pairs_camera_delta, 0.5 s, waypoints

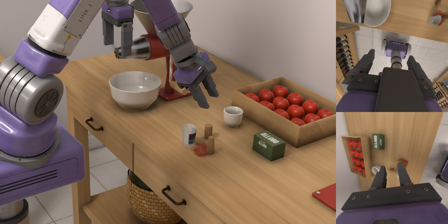R 105 -36 1467, 42 71 57, -59 69 -42, 34. L -144 -187 1592, -3 89 45, 55 39 -74, 94. Camera 819, 3 -89 -45

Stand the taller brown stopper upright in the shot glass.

R: position x=+7 y=+32 z=+42 rotation rx=-12.1 ry=-17.2 rz=-25.7 | L: position x=+0 y=+0 z=+0
